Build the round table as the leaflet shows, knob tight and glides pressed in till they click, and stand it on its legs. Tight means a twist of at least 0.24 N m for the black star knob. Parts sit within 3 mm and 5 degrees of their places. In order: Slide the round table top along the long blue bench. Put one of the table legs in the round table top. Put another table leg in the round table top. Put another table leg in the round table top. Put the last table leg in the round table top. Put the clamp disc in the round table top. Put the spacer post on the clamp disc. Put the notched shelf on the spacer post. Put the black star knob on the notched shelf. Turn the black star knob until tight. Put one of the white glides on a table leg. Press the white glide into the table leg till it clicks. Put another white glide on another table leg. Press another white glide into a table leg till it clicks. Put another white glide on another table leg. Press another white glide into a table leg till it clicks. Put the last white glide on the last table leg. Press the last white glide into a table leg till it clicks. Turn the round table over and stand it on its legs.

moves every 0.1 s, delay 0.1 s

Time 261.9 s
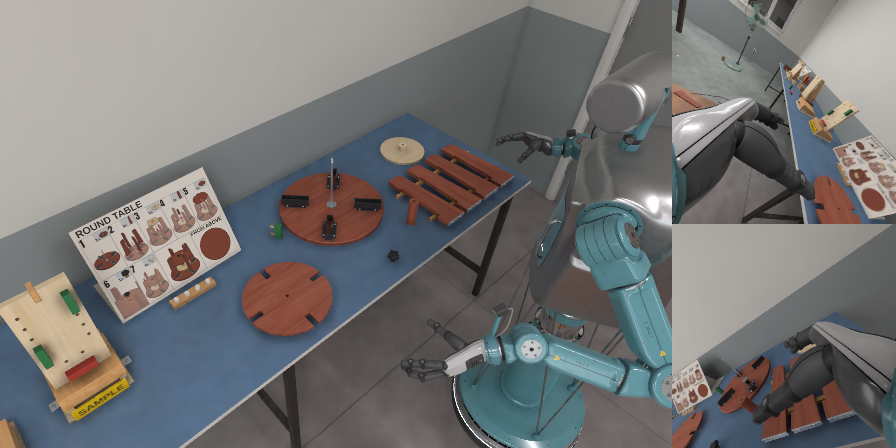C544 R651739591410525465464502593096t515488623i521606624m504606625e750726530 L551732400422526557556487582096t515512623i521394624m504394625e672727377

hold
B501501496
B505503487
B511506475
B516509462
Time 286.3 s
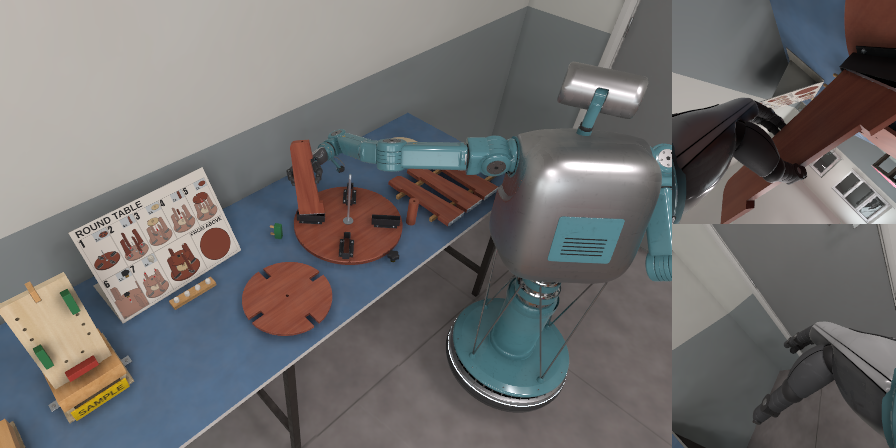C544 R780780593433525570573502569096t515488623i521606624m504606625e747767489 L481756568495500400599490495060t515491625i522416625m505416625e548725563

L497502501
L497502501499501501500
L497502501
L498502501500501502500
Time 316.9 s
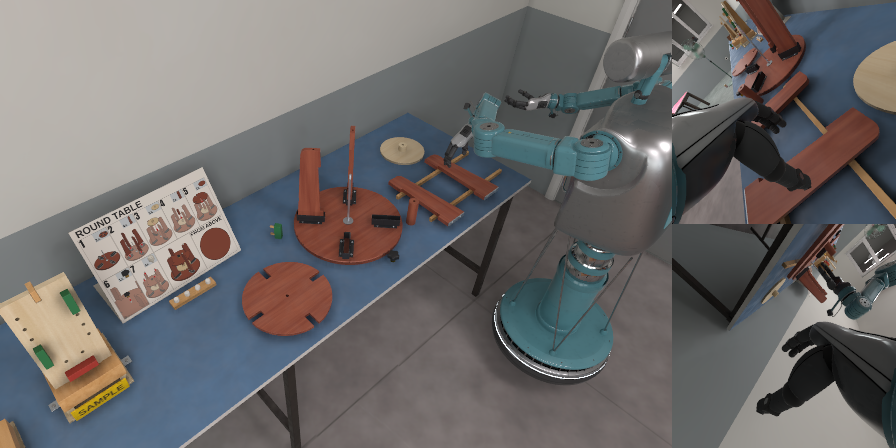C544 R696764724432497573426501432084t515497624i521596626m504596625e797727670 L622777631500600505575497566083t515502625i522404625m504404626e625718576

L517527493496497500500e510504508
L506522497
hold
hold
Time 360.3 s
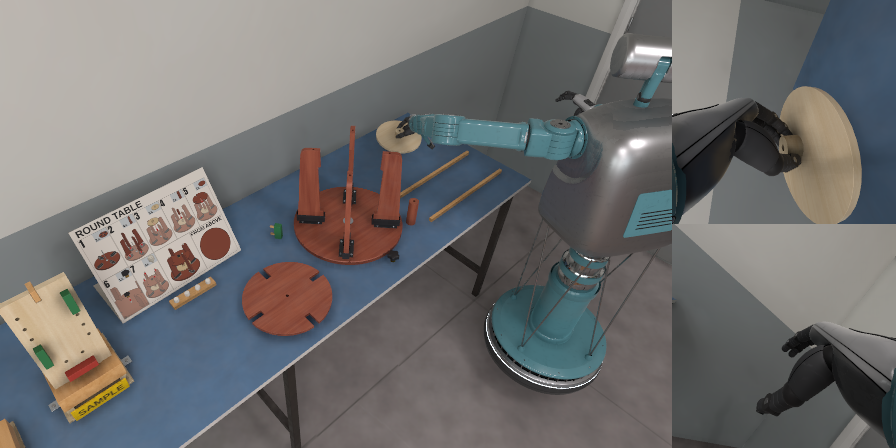C544 R742768702465574557468433567084t515497624i521596626m504596625e798769597 L569773668443573537462516409025t516474624i522433625m504435625e590706569

L478453474513506501500
L480453473510506502500
L482453474508505502500
L486458476506504501500
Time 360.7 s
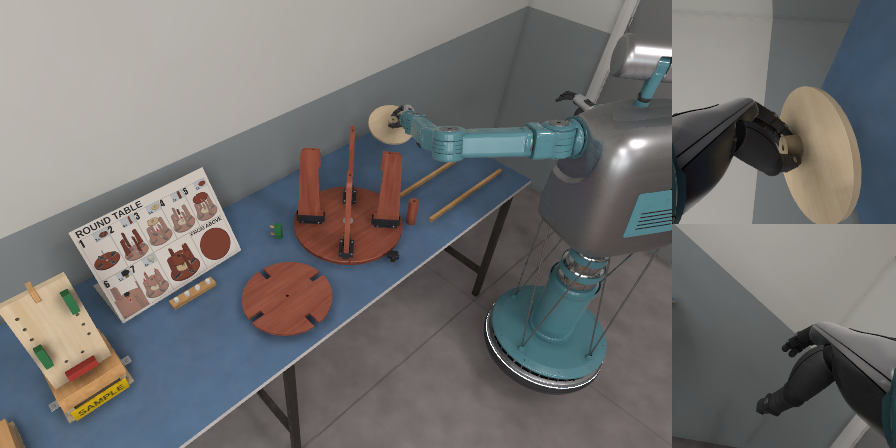C544 R742768702465574557468433567084t515497624i521596626m504596625e798769597 L559751657446564555453531417025t516474624i522434625m504435625e586703545

L490465479504503500500
L491469479503502501500e503495476
Re500501501 L490465474502502501500e505498471
L489459468502502501500
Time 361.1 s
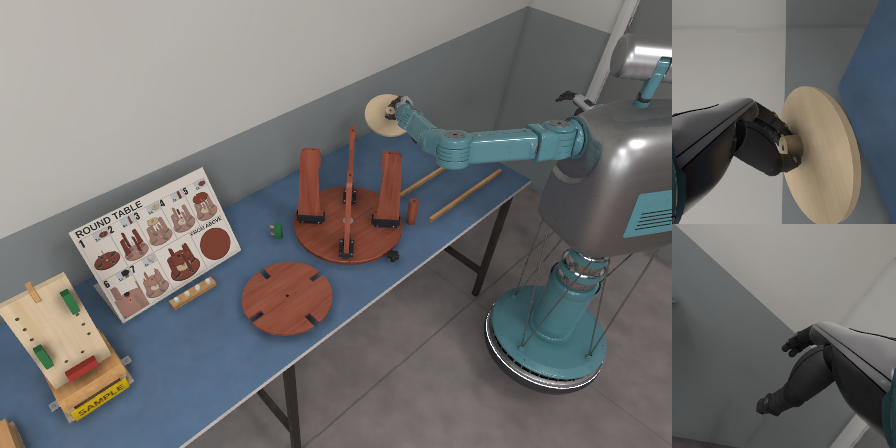C544 R742768702465574557468433567084t515497624i521596626m504596625e798769597 L555737647447560560449535421025t516474624i522434625m504435625e588701533

L489457463
L490459461500500501500
L490460461499499501500
L490461460498499501500e512495472
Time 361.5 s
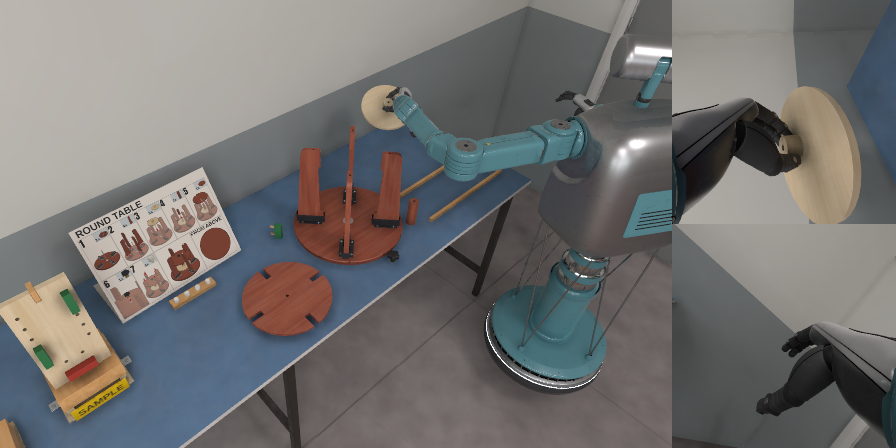C544 R742768702465574557468433567084t515497624i521596626m504596625e798769597 L551721633447559561448535422025t516474624i522434625m504435625e591699522

L489464458496498500500e512494475
L488467456495497500500e512494477
L484472454493496500500
L481478453493495500500
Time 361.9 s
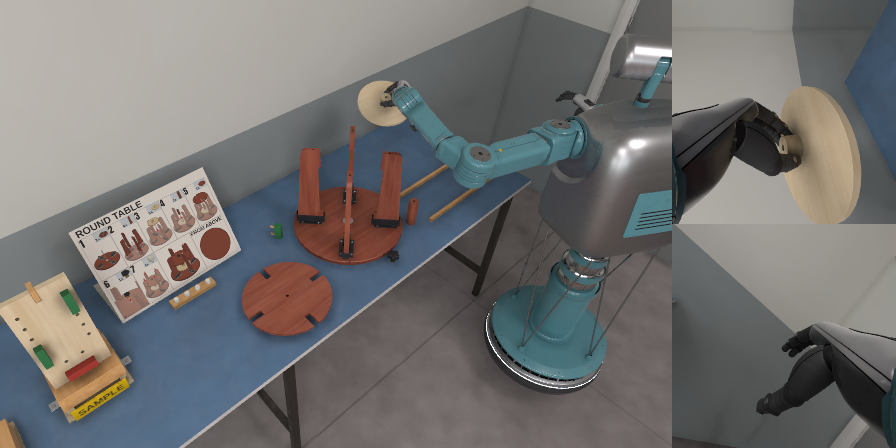C544 R742768702465574557468433567084t515497624i521596626m504596625e798769597 L546707615445562556451530418025t516474624i522434625m504435625e596696512

L477486453492494499500
L474492453491493498500
L472497453490492498500
L472501453489492498500e503494497
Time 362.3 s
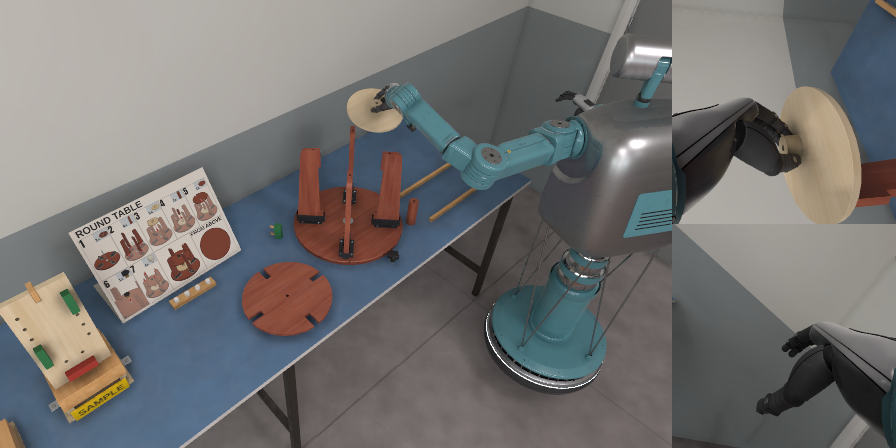C544 R742768702465574557468433567084t515497624i521596626m504596625e798769597 L536702595442569542459520411025t516474624i522434625m504435625e599692506

L472504453489492498500
L472507454490491497500
L472509456490491498500t500480494i498515495
L475512461491493498500
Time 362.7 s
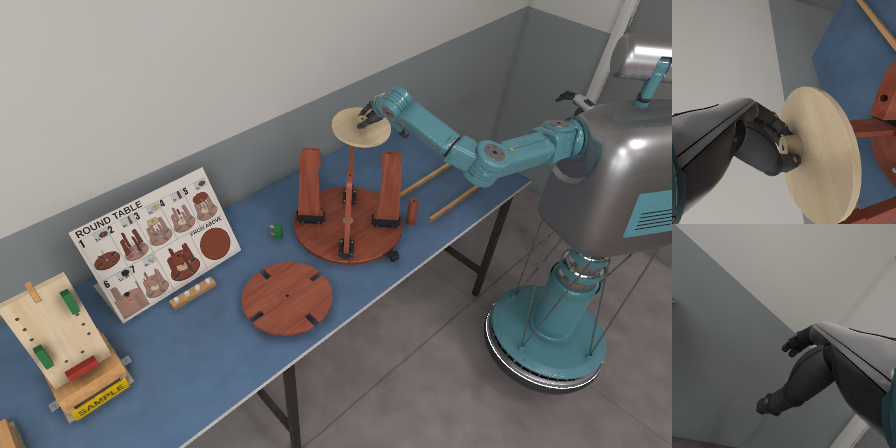C544 R742768702465574557468433567084t515497624i521596626m504596625e798769597 L524705574440576524471507405025t516474624i522433625m504435625e600689505

L484517474494495499500
L492522486497497500500
L497515495
L500506499
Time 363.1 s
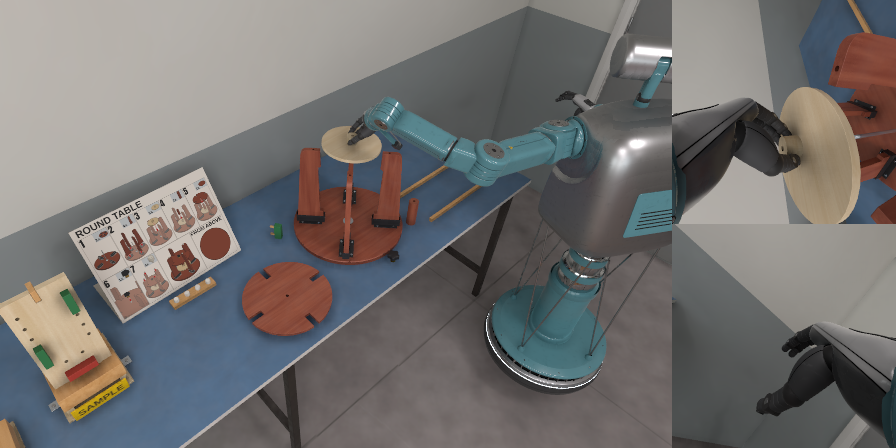C544 R742768702465574557468433567084t515497624i521596626m504596625e798769597 L518713564440579515476501403024t515474624i521434625m504435625e600689505

hold
L501499500
hold
hold
L499502501500500496500
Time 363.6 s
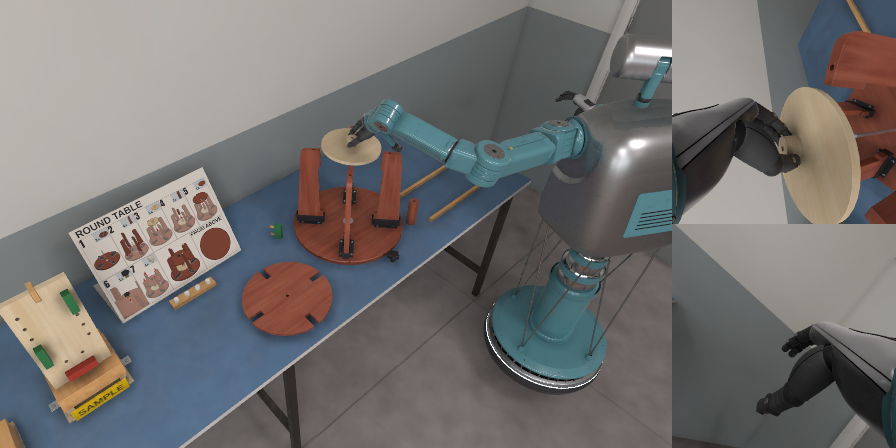C544 R742768702465574557468433567084t515497624i521596626m504596625e798769597 L518713564440579515476500403024t515474624i521434625m504435625e600689505

L499505501501500493500
L499508501
L500508500
L501508500
